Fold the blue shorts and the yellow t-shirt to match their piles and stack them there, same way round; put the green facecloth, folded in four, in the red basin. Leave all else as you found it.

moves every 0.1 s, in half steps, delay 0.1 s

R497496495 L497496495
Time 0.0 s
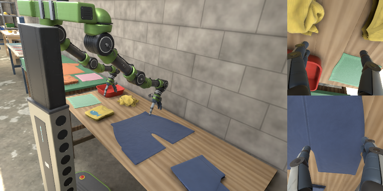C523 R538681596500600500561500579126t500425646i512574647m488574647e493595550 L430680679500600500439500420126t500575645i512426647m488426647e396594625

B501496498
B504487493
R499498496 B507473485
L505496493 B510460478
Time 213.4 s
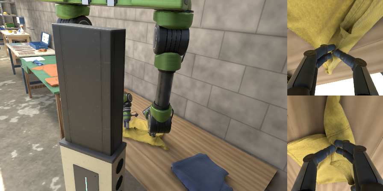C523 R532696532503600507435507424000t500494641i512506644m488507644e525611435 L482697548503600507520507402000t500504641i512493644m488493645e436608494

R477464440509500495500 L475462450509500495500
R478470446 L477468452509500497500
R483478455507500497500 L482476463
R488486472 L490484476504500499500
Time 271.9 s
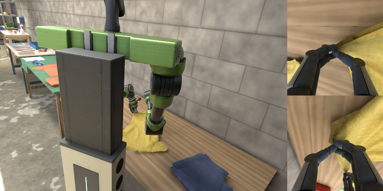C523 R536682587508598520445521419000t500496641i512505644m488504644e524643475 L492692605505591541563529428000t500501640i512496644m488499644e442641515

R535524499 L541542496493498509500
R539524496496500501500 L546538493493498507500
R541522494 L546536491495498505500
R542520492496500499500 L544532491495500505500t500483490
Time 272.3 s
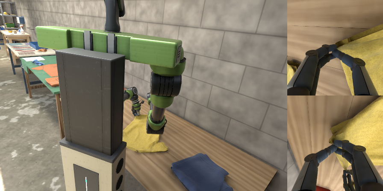C523 R541686587507598518445518418000t500496641i512505644m488504644e526642477 L498699605501593537562529427000t500501640i512496644m488499644e447637520

R540518490496500497500 L542528490
R538516488495500495500 L538524490495502503500
R534514487493502493500 L536520487495504503500
R532512487493502493500 L530514488
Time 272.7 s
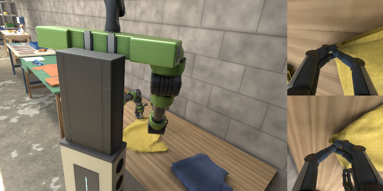C523 R547689586508599515445517418000t500496641i512505644m488504644e528642477 L505703604499594535561529426000t500501640i512496644m488499644e451634522

R526510488 L526510490498504502500
R522506489495500495500 L520506491
R516504490 L513506492
L509502495500502500500
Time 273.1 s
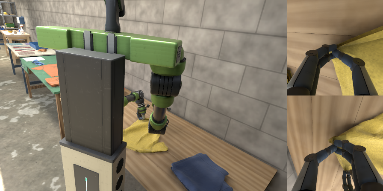C523 R551691585511599512445516418000t500496641i512505644m488504644e529642477 L509705603498594534560528425000t500501640i512496644m488499644e455631524

hold
hold
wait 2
R503498496 Lt500486492i500515492m500513493
R505498497 Lt500496498i500506497m500503498
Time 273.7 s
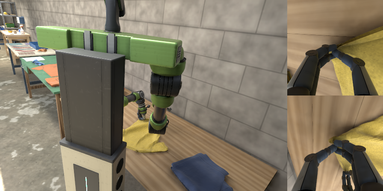C523 R552691584512599511445516418000t500496641i512505644m488504644e529642477 L510706603498594534559528424000t500501640i512496644m488499644e455630525

R507500495 L498496498t500513504i500490501m500487502
R509500495498500498500 L498494498t500513505i500491502m500489502
R509500495 L498492500t500520504i500484502m500483502
R507500495 L498492500t500508502i500494501m500493501
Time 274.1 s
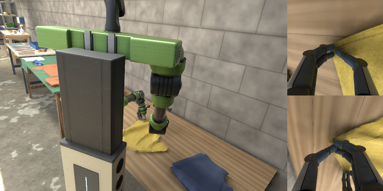C523 R553691584512599511446516418000t500496641i512505644m488504644e529642477 L510706603499594534559528424001t500509643i512491645m488491645e455630525

R505500497498500498500 L498490500t500511501i500489501m500489501
R502502498 L498488500498500500500
R500504500498500498500 L496484499498498500500
R498506502498500498500 L494480501498496498500t500503500i500497500m500497500
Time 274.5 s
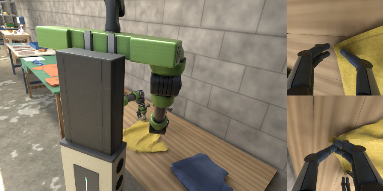C523 R554692584513599510446515417000t500496641i512505644m488504644e529642477 L510704603499594534559528424028t500523646i512478647m488478647e455630525

R491510503497500495500 L490472502497492495500
R487516506497500493500 L486464502493486493500
R480522511497500493500 L481456503491480491500
R477526515499502494500 L479452503489476490500
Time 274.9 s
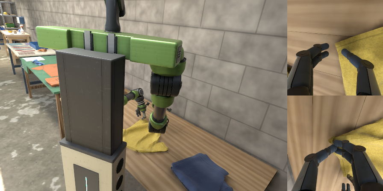C523 R553694584515598508446515417000t500496641i512505644m488504644e529641478 L508700603499595531563525426031t500525646i512476647m488476647e454631525

R473526516 L480456501489474490500
R473526516501500496500 L480462501490472488500
R471526516 L478468501488472488500
R467526517500500498500 L479472503488470488500
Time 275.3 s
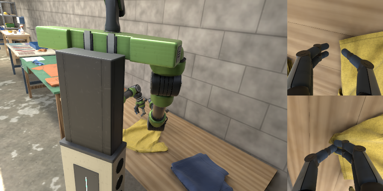C523 R550698587518598508446516418000t500496641i512505644m488504644e527639481 L505694604501597526574517435031t500525646i512476647m488476647e451632524

R463528518 L479474503488468488500
R461526518 L479478505488468488500
R461524518 L479482503488468488500
R463522517i500485493 L482484501487470490500
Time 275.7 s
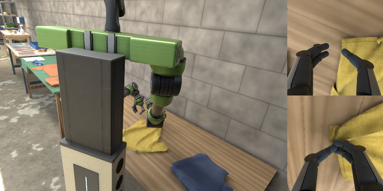C523 R544702590518598508446517418000t500497641i512505644m488504644e525637485 L502690605503598520585508447031t500525646i512476647m488476647e448633524

R472516514t500512493i500490496m500490495 L486486500489476492500
R478512509t500499500i500501500m500501500 L492488499491480495500
Rt500487504i500510503m500511503 L494490499495486495500
L496492499496490497500
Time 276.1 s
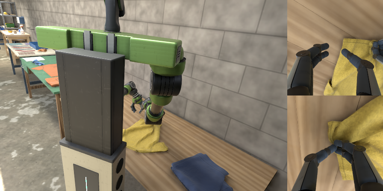C523 R540705592519598508446517418000t500495642i512506644m488506644e523634489 L500688605505599515591501458031t500525646i512476647m488476647e446634525

R500496498t500483504i500515503m500515502 L498494498498494500500
R502492498t500493501i500506501m500507501 L500494498498494500500
R504490501t500492500i500508500m500510500
R504490499t500498500i500503500m500504500
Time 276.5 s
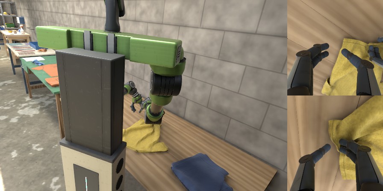C523 R539705593518598508446517418021t500480646i512519647m488518647e523634489 L500688605505599513593500462031t500525646i512476647m488476647e446634525

R504486499t500496500i500505500m500505500 L500496498498498500500
R507482497500500502500t500497500
R511476494501504504500
R516468490501506508500
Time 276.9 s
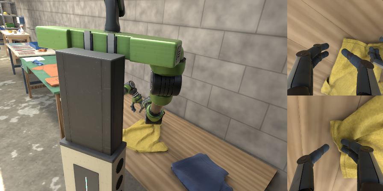C523 R540703593518598508446516418030t500476646i512523647m488523647e523634489 L500688605506599512593499463031t500525646i512476647m488476647e446634525

R521458483502510510500
R523448479504510513500
R528440476503514517500
R531436472503514517500
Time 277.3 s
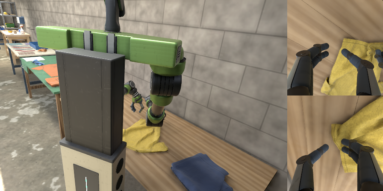C523 R543697591513599508441514421032t500475646i512524647m488524647e525636486 L500687605506599512593499463031t500525646i512476647m488476647e446634525

R528442476503514517500
R523454479502510512500
R514470486
R507482493501504504500
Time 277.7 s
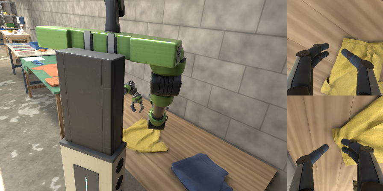C523 R547689588505599509435511425032t500475646i512524647m488524647e527638483 L500687605506599512593499463031t500525646i512476647m488476647e446634525

hold
hold
hold
R505498497500506500500 L505502497
R509500495500514500500 L511508496500500502500
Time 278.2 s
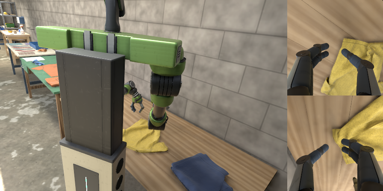C523 R548688587504599510434510426032t500475646i512524647m488524647e528639482 L500687605506599512593499463031t500525646i512476647m488476647e446634525

R517502495500526502500 L519516493
R523504495497538504500 L528524492497500504500
R527508494497544504500 L530530490495500503500
R527512494497546504500 L530534492495500503500
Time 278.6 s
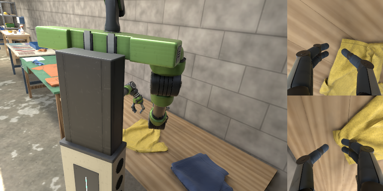C523 R550688587504600509426509433032t500475646i512524647m488524647e528638484 L502690605505599512593500463031t500525646i512476647m488476647e447633525

R525520494497546504500 L523536494495500503500
R523522495497544506500 L515538494496500501500
R519528495495542505500 L509540495496500501500
R517534497495540507500 L507542497496500499500
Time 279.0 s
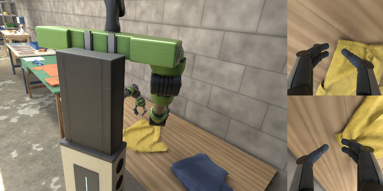C523 R554691586504600506412506453032t500475646i512524647m488524647e529635488 L506695604503600509593501463031t500525646i512476647m488476647e450631528

R515548496495538507500 L504544499494500499500
R513562496495536507500 L502544498
R511566496495530507500 L500536498496500499500
R507560497495522505500 L498528498
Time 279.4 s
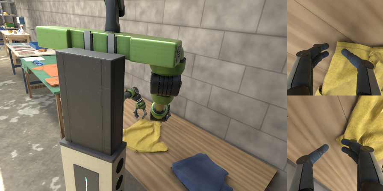C523 R556698586501600503404501472032t500475646i512524647m488524647e531630494 L507702604503600506593500463031t500525646i512476647m488476647e452627531

R503540496 L498514498498500500500
hold
L499500496
hold
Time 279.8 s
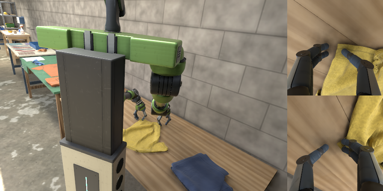C523 R557706586498600501402499481032t500475646i512524647m488524647e532624500 L507706604503600505593499463031t500525646i512476647m488476647e452625533

hold
hold
R500500498 L500500498
R500504498 L500502498
R500506498 L500504498
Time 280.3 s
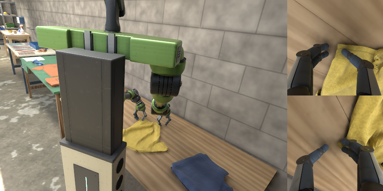C523 R557706586498600501402499482032t500475646i512524647m488524647e532624500 L507706604503600505593499463031t500525646i512476647m488476647e452625533

R499508496 L499504496
R499508496 L499504496
R499508496
R499508496
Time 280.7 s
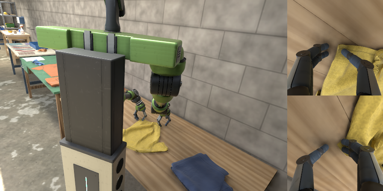C523 R557707586498600501402499481032t500475646i512524647m488524647e532623501 L507707604503600505593499463031t500525645i512476647m488476647e453624533

R501508496 L498504498
hold
R501506496 L498506498
R499504496t500502499i500499500m500499500 Lt500499500i500502500m500502500
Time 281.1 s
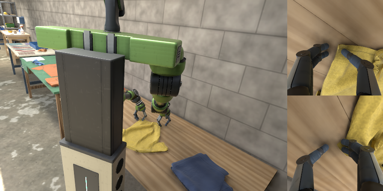C523 R557708586498600501402498481031t500475645i512523646m488523646e532622502 L507707604504600505593498463031t500524645i512476647m488476647e453624534

Rt500506498i500496499m500496499 L501504496t500494499i500505499m500505499
R497504495t500512496i500491498m500491498 L501504496t500499500i500502500m500502500
R495504495t500519493i500485496m500486496 L503504494t500492498i500507498m500507498
Rt500499502i500500501m500500501 Lt500499501i500502500m500502500
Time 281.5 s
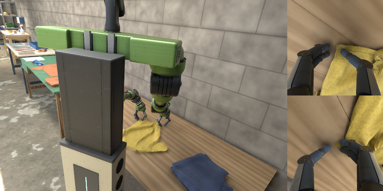C523 R556708586498600501402498482018t500483643i512518645m488518645e532622502 L508707604504600505593498463025t500522645i512479646m488479646e453623534

R495502493t500499502i500500501m500500501 L503504492t500496499i500504499m500504499
R495500493t500502500i500498500m500497500 Lt500490497i500509498m500509498
R493504493t500498501i500503502m500503502 L503504492t500500501i500501500m500501500
R493504495t500503500i500499501m500499501 Lt500494499i500505499m500505499
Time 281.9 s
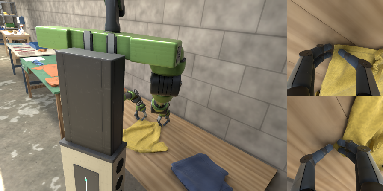C523 R556708586498600501402498482008t500487643i512513644m488513644e532622501 L508707604503600505593498463011t500514643i512486645m488486645e453623534

R495504495t500497502i500503502m500503502 L503502494t500503503i500498502m500498502
R493504495t500505498i500498500m500498500 L503502494t500500501i500502500m500502500
Rt500513494i500492497m500492497 L503504494t500491496i500509497m500509497
R493506493t500515493i500490497m500490497 L503504494t500481490i500518492m500518492
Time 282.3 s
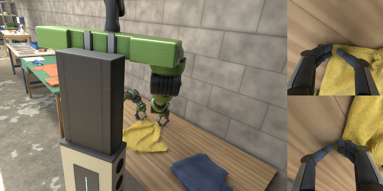C523 R555708586498600501402499481005t500488643i512511644m488511644e531622501 L509707603503600505593499463008t500512643i512486646m488487646e454623534

Rt500518490i500486494m500486494 L503504494t500481490i500517492m500518492
R497502493t500515492i500487495m500487495 Lt500484492i500514494m500515494
Rt500513494i500489496m500489496 L503502494
R499502496t500511495i500492497m500491497
